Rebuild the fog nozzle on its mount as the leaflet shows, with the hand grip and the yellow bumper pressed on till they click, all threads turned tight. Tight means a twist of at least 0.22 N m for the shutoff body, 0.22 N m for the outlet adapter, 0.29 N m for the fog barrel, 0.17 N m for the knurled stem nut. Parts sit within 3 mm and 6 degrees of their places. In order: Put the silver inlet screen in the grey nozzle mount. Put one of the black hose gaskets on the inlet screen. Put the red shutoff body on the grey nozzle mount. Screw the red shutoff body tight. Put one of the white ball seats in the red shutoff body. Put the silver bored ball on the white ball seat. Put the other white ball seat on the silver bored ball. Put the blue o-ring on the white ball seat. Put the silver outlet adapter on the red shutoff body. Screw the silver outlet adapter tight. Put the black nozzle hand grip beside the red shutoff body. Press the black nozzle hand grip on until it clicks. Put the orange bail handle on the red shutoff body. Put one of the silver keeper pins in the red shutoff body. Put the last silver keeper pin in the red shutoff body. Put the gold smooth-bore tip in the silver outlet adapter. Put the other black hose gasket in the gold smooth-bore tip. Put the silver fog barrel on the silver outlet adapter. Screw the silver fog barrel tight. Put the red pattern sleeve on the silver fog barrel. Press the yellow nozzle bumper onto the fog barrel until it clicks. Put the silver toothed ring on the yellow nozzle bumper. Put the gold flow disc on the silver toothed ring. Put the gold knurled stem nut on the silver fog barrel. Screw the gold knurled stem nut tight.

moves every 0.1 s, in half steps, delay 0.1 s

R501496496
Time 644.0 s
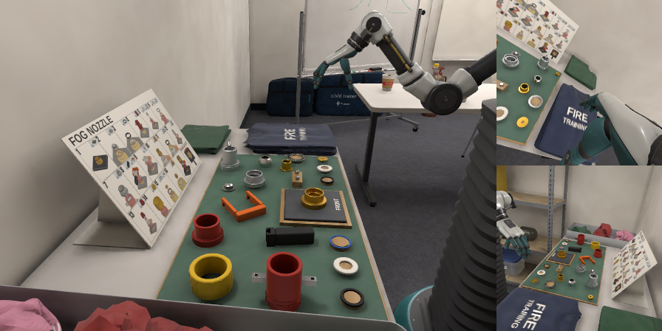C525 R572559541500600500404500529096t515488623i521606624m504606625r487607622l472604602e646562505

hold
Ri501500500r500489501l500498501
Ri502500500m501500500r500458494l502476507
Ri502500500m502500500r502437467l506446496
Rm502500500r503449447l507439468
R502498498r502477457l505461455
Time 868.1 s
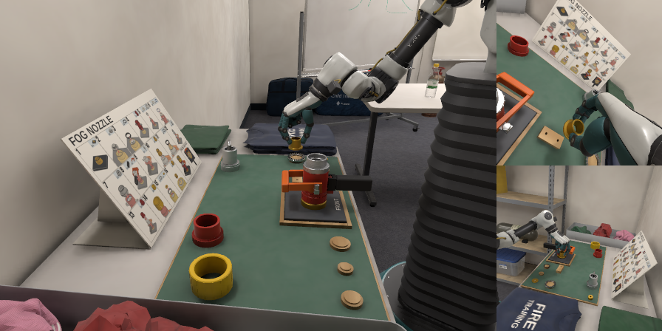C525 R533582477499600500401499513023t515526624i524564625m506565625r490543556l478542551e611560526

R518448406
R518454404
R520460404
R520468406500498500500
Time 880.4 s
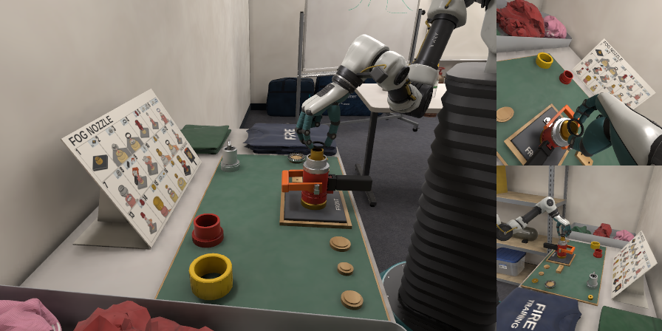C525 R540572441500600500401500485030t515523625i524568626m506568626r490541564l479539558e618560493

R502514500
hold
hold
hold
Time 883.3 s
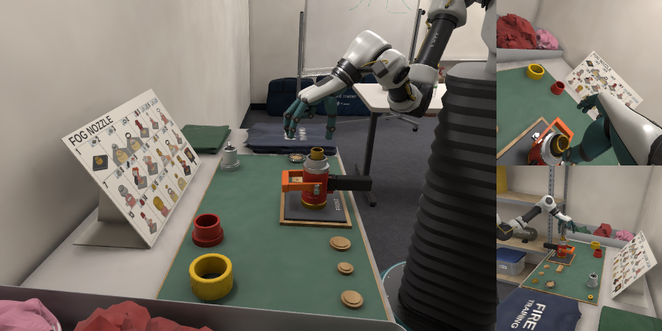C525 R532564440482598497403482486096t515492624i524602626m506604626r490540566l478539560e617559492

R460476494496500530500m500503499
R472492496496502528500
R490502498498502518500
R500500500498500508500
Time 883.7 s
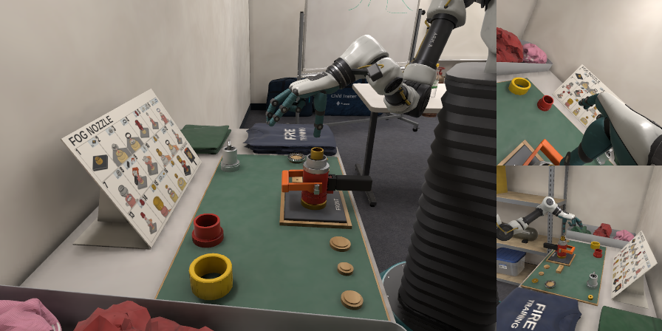C525 R525561438465594496407465487096t515488623i524606624m506606625r490540566l478539560e617559494

hold
R502496500
hold
hold
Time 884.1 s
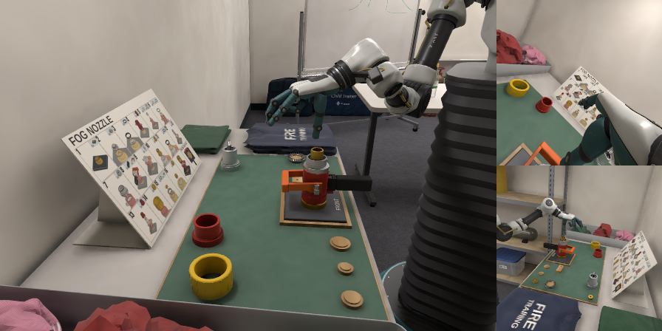C525 R525562438465593495407464487096t515488623i524606624m506606625r490540566l478539560e617560494

hold
R504506501
R504516501
R504520501
R502516498
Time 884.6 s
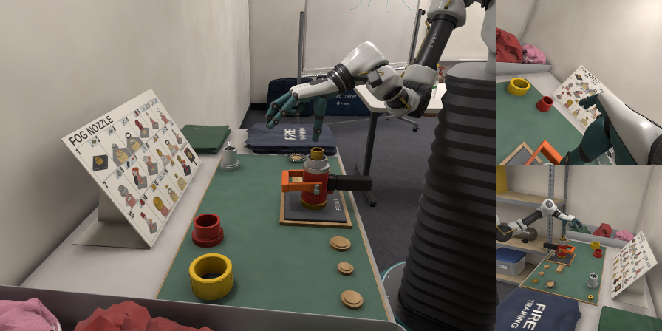C525 R525565439465593495407464487096t515488623i524606624m506606625r490540566l478539560e618560495

R502510498
R502506498
R502502500
R502502500
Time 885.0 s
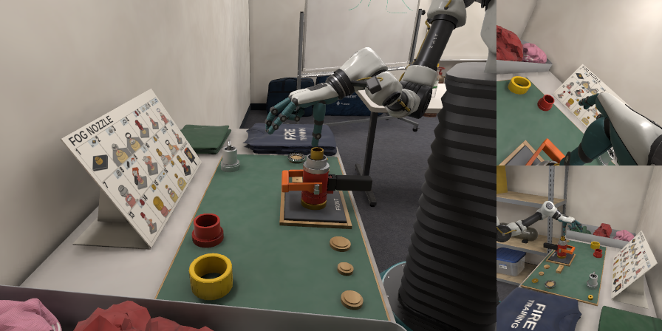C525 R525567438465593495407464487096t515488623i524606624m506606625r490540566l478539560e619561495

R500500500
R496500499
R494498499
R496498499
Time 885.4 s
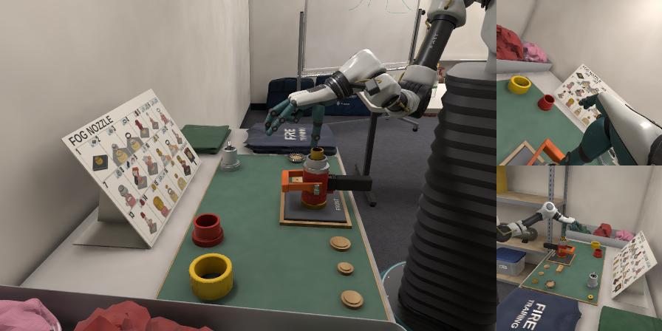C525 R524568438465593495407464487096t515488623i524606624m506606625r490540566l478539560e618560495

R497498497
R497498497
R496498499
R498500500
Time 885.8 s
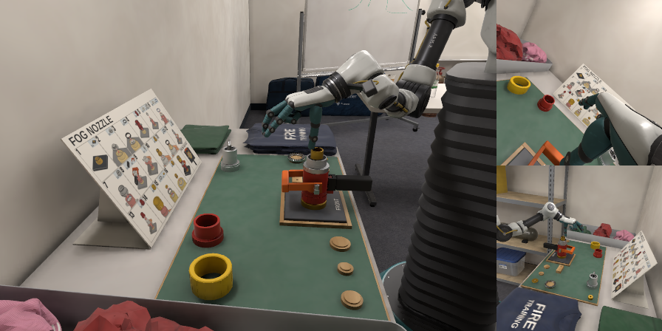C525 R522568438465593495407464487096t515488623i524606624m506606625r490540566l478539560e617560495

R498502500
R500502500
R500502500
R500504500
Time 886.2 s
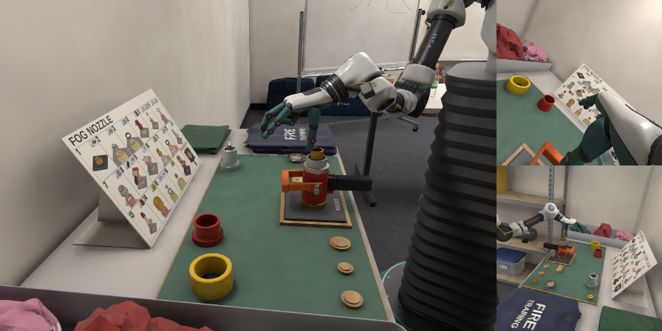C525 R522569437465593495407464487096t515488623i524606624m506606625r490540566l478539560e617560495

R500504500
R502504500
R504504501
R504504501
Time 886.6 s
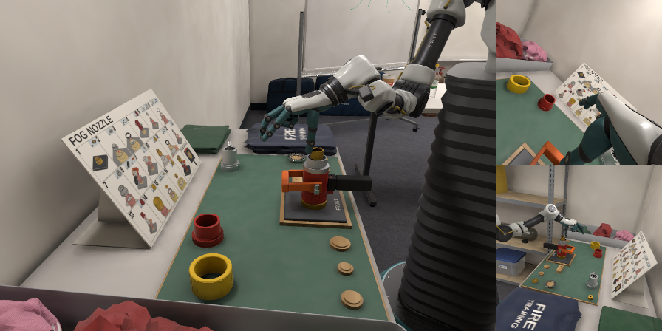C525 R521571438465593495407464487096t515488623i524606624m506606625r490540566l478539560e617560495

R504504499
R504504499
R504502501
R502502500t500499500
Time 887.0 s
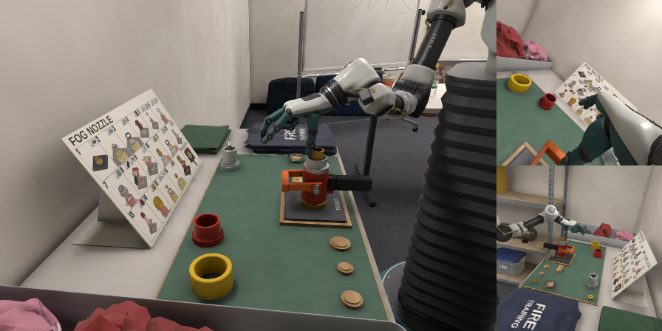C525 R522572437465593495407464487096t515489623i524606624m506606625r490540566l478539560e617560496

hold
hold
R504496501
hold
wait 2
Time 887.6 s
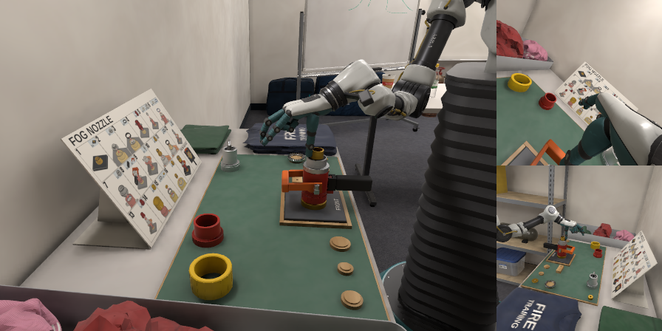C525 R521573437465593495407464487096t515488623i524606624m506606625r490540566l478539560e617560496

R502484500
R502472500
R502460500
R504456501
R504454501
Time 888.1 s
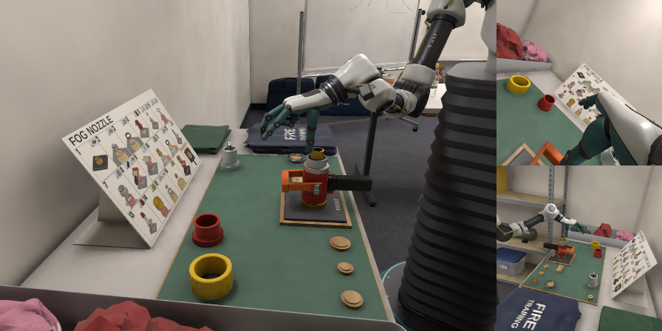C525 R521568437465593495407464487096t515488623i524606624m506606625r490540566l478539560e616559494

R502460500
R502474500
hold
hold
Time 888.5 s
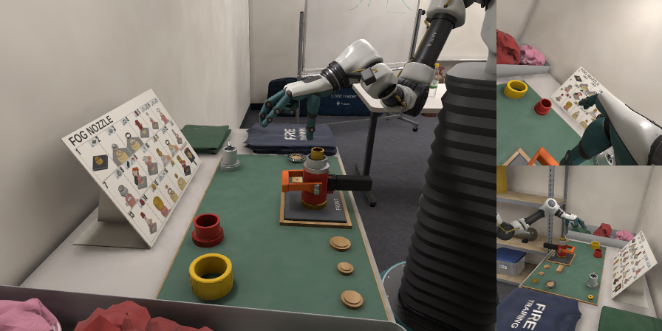C525 R521561438465593495407464487096t515488623i524606624m506606625r490540566l478539560e615558493

hold
R490502520508496491500t500511501i500488501m500488500
R475506542514494483500
R461514559519492477500t500513501i500487500m500488500
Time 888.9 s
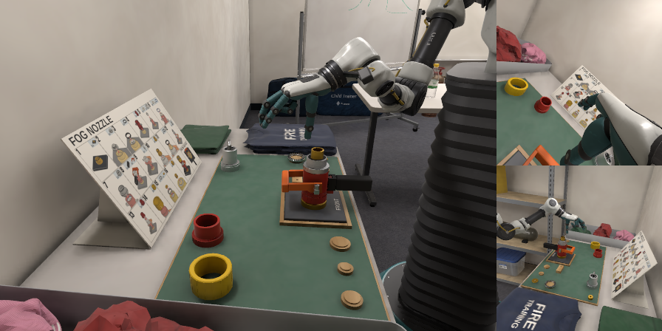C525 R519563441470595499406470484085t515496624i524596626m506597625r490540566l478539560e610557496

R458524565521490476500t500506500i500498500m500498500
R460526565521490476500t500506500i500498500m500496500r500500499l501500499
R462522561521490476500t500505500i500495500m500495500r499500500l501500500
R468514553520492482500i500495500
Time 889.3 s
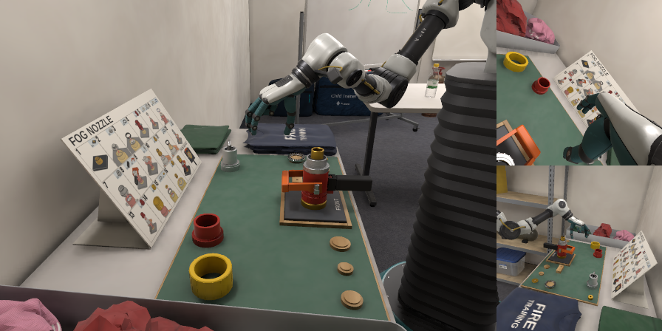C525 R511569455487598512404490474071t515504624i524590625m506591625r490540566l479539559e599551503

R475504540515492485500t500501500i499500500m500499500
R489500522510496492500t500506500i500499500m500498500r500500499l500500499
Rt499500500i500500499m500499500r501500500l500499500
Rt500504500i500497500m500497500r500500499l500500499
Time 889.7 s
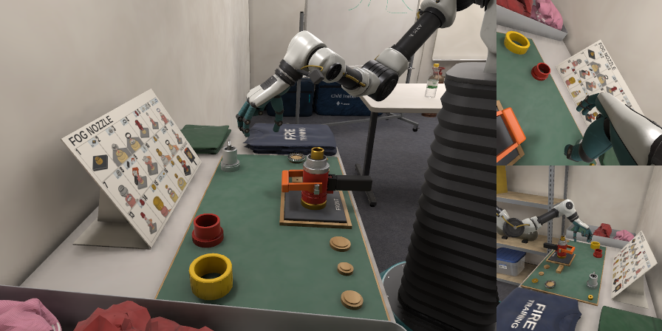C525 R507570461493598519405499470064t515509624i524588625m506588625r490540566l479539559e595548504

R504496501t500498500i500499500r500500501l500500501
Rt500499500m500499500 B500499500
B505492500
B512480500
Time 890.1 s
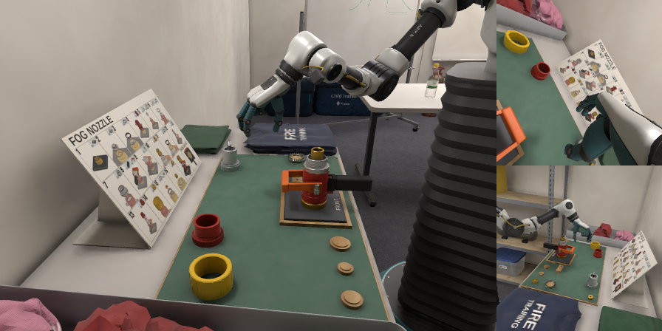C525 R507569461493598519405499470064t515507624i524587625m506587625r490540566l478539560e594548504

B518471500
B517471500
B511481500
hold
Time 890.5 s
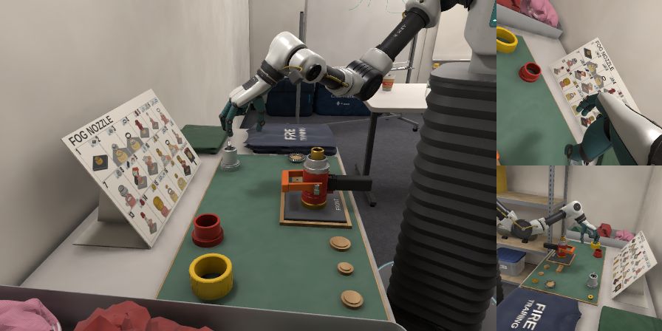C525 R492572463494598519404500470064t515507624i524587625m506587625r490540566l478539560e582548506

hold
hold
hold
hold
